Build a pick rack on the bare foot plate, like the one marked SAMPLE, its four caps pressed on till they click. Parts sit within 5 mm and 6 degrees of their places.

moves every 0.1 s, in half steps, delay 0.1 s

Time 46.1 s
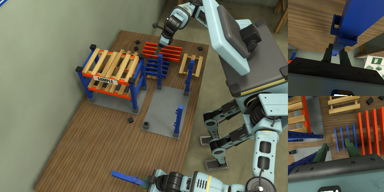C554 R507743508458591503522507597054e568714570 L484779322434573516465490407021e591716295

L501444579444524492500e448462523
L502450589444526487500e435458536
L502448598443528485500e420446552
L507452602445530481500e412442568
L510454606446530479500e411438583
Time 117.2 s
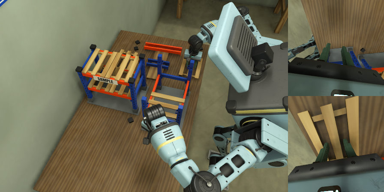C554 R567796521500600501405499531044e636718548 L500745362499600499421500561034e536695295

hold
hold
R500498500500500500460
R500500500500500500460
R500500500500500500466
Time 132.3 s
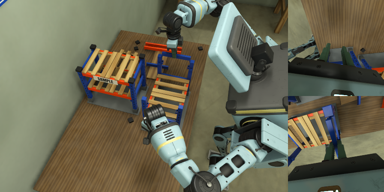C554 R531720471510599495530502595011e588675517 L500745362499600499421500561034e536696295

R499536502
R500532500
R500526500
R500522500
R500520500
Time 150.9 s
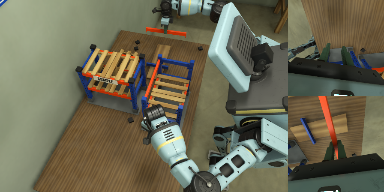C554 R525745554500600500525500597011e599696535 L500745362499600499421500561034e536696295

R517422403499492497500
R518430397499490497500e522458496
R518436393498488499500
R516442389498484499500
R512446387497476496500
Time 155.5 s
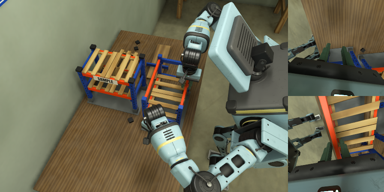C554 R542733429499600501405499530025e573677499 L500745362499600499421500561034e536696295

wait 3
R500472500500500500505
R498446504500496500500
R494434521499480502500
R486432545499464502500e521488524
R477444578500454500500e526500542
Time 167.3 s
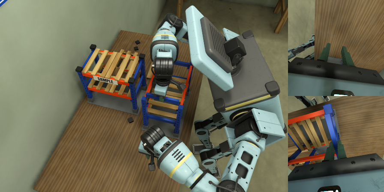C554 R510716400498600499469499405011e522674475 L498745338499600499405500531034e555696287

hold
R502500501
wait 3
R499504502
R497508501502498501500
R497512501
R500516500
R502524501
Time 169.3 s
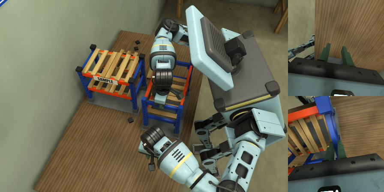C554 R509732400498600500470499405011e518681476 L498745338499600499405500531034e555696287

hold
R500500500
hold
R500500500500500500514
hold
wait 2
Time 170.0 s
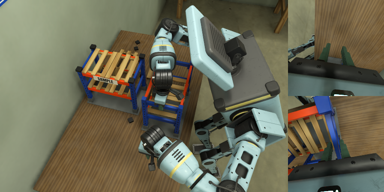C554 R509732400498600500470499405025e518682476 L498745338499600499405500531034e555696287

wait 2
R500476500
R499450502500502500519
R496442512500512500500
R490446529500524500500e516468522
R479448563500530500500e516470553
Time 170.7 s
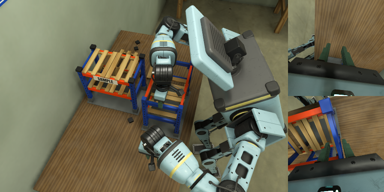C554 R509722402498600500464499407044e521676478 L498745338499600499405500531034e555696287

R468450594498532499500e514480579
R465458610498528499500e515490590
R462466615500522500500e517498591
R464474616501518498500e519504590
R463482618501518498500e521510587
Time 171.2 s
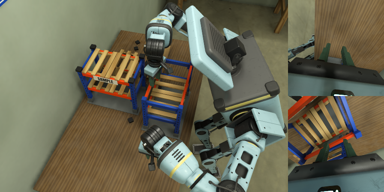C554 R500711429498600499441498419044e525674503 L498744338499600499405500531034e555696287

R464490621500516500500e525514584
R464498621500516500500e527518579
R463506618503516499500e527524572
R461514617503518499500e527528567
R459524616500520500500e527530563
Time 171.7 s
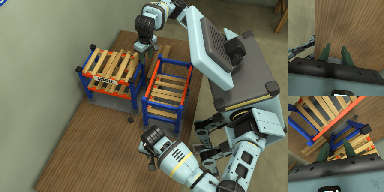C554 R490710462499600499429499429044e533680524 L498745338499600499405500531034e555696287

R457530613500522500500e524532555
R455538612502526501500e520534546
R453546606502530501500e517532538
R450552603501532498500e512530529
R450556600500534500500e507528521
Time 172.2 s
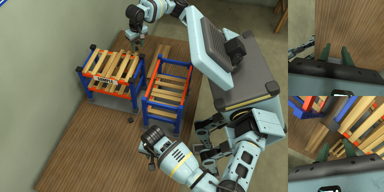C554 R478720493499600499414499449044e538689536 L498745338499600499405500531034e555696287

R448564595502536501500
R447568592502540501500
R450574587502540501500
R451582580502540501500
R454590573502540501500e481534493
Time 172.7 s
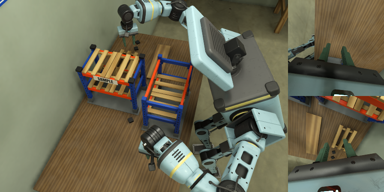C554 R464739519500600500401500483044e536699539 L498745338499600499405500531034e555696287

R455598567502540501500e476536486
R461602554501540503500e474540485
R469610545502538501500
R475608532502534501500
R482602518499528502500
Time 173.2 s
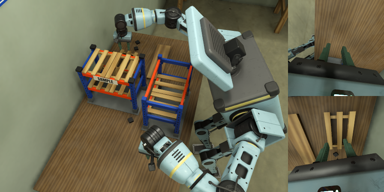C554 R454764534500600500402500518044e531708535 L498745338499600499405500531034e555696287

R491582509499520502500
R496554503502512501500
R498524499
hold
hold
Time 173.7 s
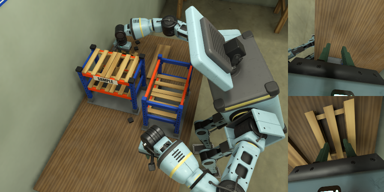C554 R451783537500600501406499534044e527718532 L498745338499600499405500531034e555696287

R500522500
R500544500e497516492
R500548500e494518490
R498540499497500501500
R500526500
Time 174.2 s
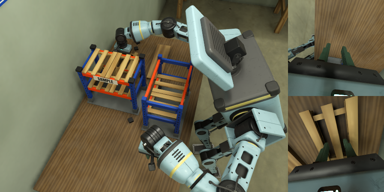C554 R451791537499600501406499534044e526722530 L498745338499600499405500531034e555696287

hold
hold
R500500500502500501460
R500500500500500500460
R500500500500500500460
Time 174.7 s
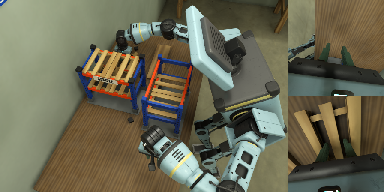C554 R451793537499600500406499534044e526723530 L498745338499600499405500531034e555696287

R500500500500500500470
hold
hold
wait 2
R500482500
R500464500
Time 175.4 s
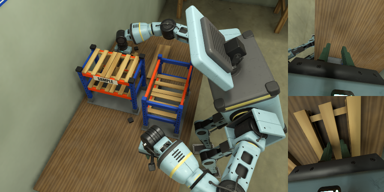C554 R451793537499600500406499534025e526723530 L498745338499600499405500531034e555696287

R500450500
R500446500
R500454500
R500470500
R500486500
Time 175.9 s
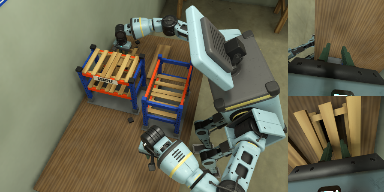C554 R451780537499600500406499534025e528716532 L498745338499600499405500531034e555696287

hold
hold
R500474500
R503442499e506468505
R507412495500498500500e512450508
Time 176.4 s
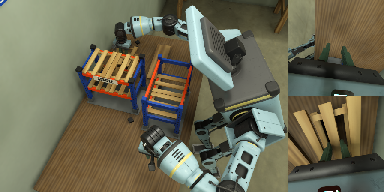C554 R451775537499600500406499534025e528713533 L498745338499600499405500531034e555696287

R510394489
R516384481500496500500
R523384476500492500500
R532386467498490499500
R541394458498488499500e525452513
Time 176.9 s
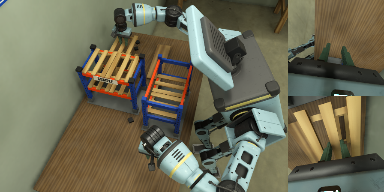C554 R455749533498600500405498530025e532702536 L498745338499600499405500531034e555695287

R548402448500482500500e530456515
R555410440500480500500e529464514
R562420430498476499500e531466514
R566432426498472499500
R568442418498468499500
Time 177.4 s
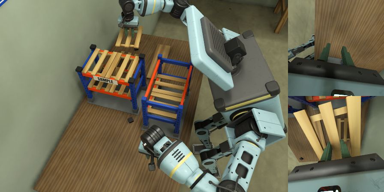C554 R471721516498600500401498510025e542689540 L498745338499600499405500531034e555696287

R569450412498464499500
R569460407498458499500
R567466402498452499500e503476490
R565474398500448500500e496474482
R560482394500446500500e485476472
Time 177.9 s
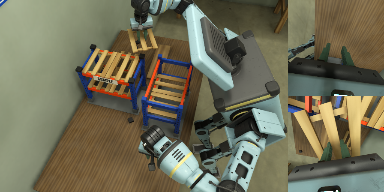C554 R488710494498600499403497476025e544685540 L498745338499600499405500531034e555696287

R554490388498446499500e476478463
R549494386498446499500e470476453
R545500384501448498500e464476444
R542502382501452498500e460476433
R538504380501456498500e458478423
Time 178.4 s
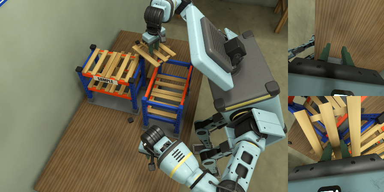C554 R504707461498600500430498429025e535677525 L498744338499600499405500531034e555696287

R535506381500460500500e461480418
R533512382498462499500e464484412
R532520384499464497500e467490410
R527534397501470498500e469500415
R523544415500476500500e474508431
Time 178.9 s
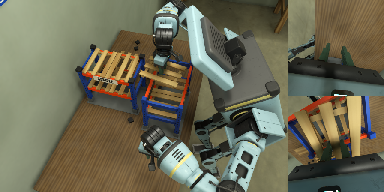C554 R513710432499600500458500409025e527673505 L498745338499600499405500531034e555696287

R513546448498486499500
R505540478498494499500
R500524496
hold
hold
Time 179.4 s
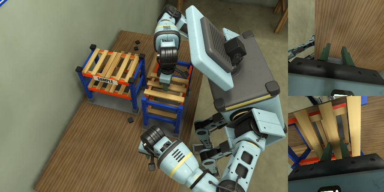C554 R516720419499600500470500405025e522676495 L498745338499600499405500531034e555696287

hold
R500508500
R499516502501500503500
R499524502
R500526500
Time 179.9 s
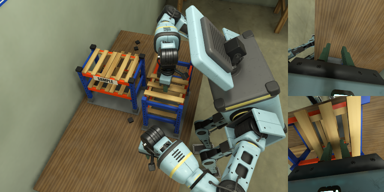C554 R516724419498600501469500405025e521678495 L498745338499600499405500531034e555696287

R500524500
R500520500e499504502
R500516500
R500510500
R500506500
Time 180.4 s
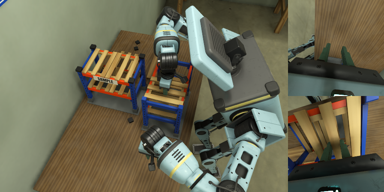C554 R516729419498600500469500405025e520679495 L498745338499600499405500531034e555696287

hold
R500500500
hold
R500500500500500500514
hold
hold
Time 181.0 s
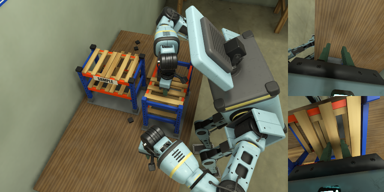C554 R516729419498600500469500405039e520680496 L498745338499600499405500531034e555696287

hold
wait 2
R500476500
R499454502500500500505
R496458512500504500500
R490474529500510500500e512486522
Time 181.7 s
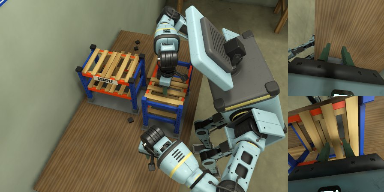C554 R516723420498600500469500405044e522677496 L498745338499600499405500531034e555696287

R477480558503520499500e517490547
R465480588504528500500e522498567
R458480606504536500500e527506581
R453478615504540502500e533506581
R448480617504542502500e534508575
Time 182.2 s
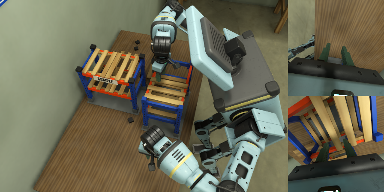C554 R507717441499600503446502416044e528677514 L498745338499600499405500531034e555696287

R443482617504542502500e532510565
R438486614504542502500e528512555
R434492612504542502500e526514547
R429500610504542502500e518518536
R427508604503542504500e512516526
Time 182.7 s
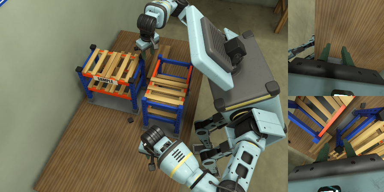C554 R491713473499600505417502444044e536681529 L498745338499600499405500531034e555696287

R426522602503542504500
R427534600501542503500
R429550596499540502500
R434560592498538504500
R441570591500536504500e495530511
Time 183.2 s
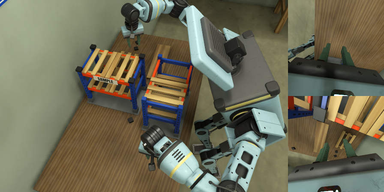C554 R473720498500600505403501477044e536687534 L498745338499600499405500531034e555696287

R448578586498534504500e496528509
R452586581498532504500
R457594577499530502500
R460602570497528501500
R467608562499526502500
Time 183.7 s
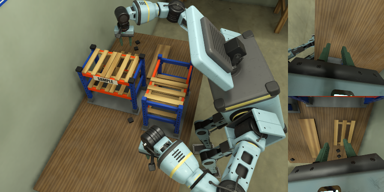C554 R459742522500600503400500510044e534697536 L498745338499600499405500531034e555696287

R472614551499522502500
R477618542499520502500e481554488
R483618529499516502500e485546486
R488610519499510502500
R493584510499506502500
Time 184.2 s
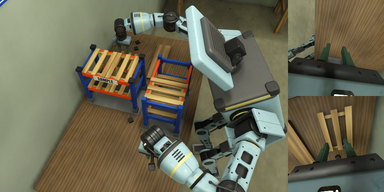C554 R452776536500600501405500531044e528715532 L498744338499600499405500531034e555696287

R498556504
R498526499502502501500
hold
R501500498500500500500
hold
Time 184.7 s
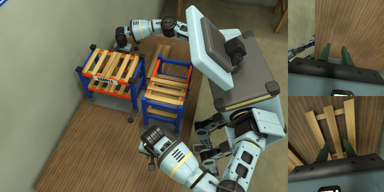C554 R451787537500600501406499534044e527719531 L498745338499600499405500531034e555696287

R500504500
R498522499
R498542499
R500548500
R500542500
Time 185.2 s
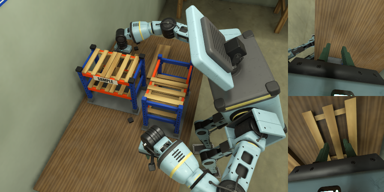C554 R451792537500600501406499534044e526722530 L498745338499600499405500531034e555696287

R500524500
hold
hold
R499500502500500500460
R499500502500500500460
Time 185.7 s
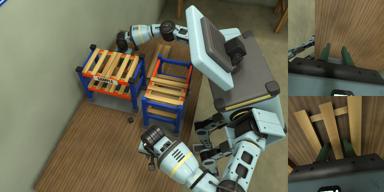C554 R451797537500600501406499534044e526725529 L498745338499600499405500531034e555696287

R500500500500500500463
hold
hold
hold
R500482500
R500464500
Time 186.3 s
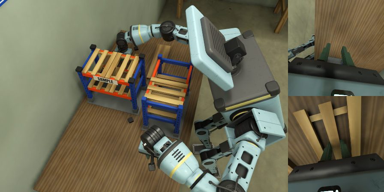C554 R451797537500600501406499534025e526724529 L498745338499600499405500531034e555696287

R500450500
R501446498
R501454498e503474508
R500470500e501480503
R500486500e502488501
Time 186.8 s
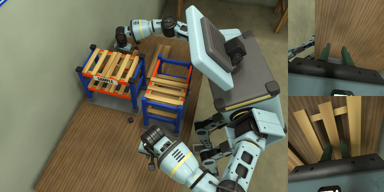C554 R451785537499600501406499534025e527719532 L498745338499600499405500531034e555696287

R500494500
R500500500
hold
R500496500
R501472498
R503442499
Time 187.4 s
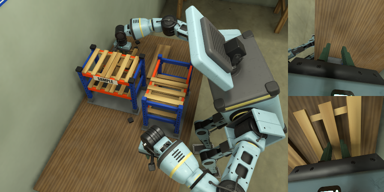C554 R451783537500600501406499534025e527717532 L498745338499600499405500531034e555696287

R506410496500498500500
R513390493500496500500
R521378486500492500500e524442519 Le500500500
R530378481500490500500e527440518
R540382473497486501500e531446522
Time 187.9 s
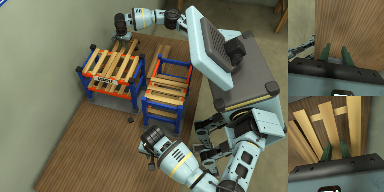C554 R454758535499600501405499530025e532706536 L498745338499600499405500531034e555696287

R549388464497482501500e537458525
R560398456499478502500e542464528
R568406449499472502500e543466526
R576416442499468502500e544470524
R582430434499464502500
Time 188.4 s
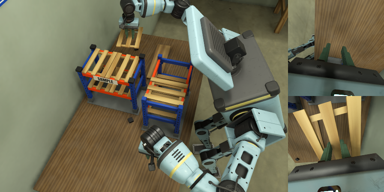C554 R471726523496600500400496508025e545692544 L498745338499600499405500531034e555696287

R584442426497458501500
R585448420498454499500
R583458414500452500500
R581466406502446501500e508480497
R577476400500442500500e499474488
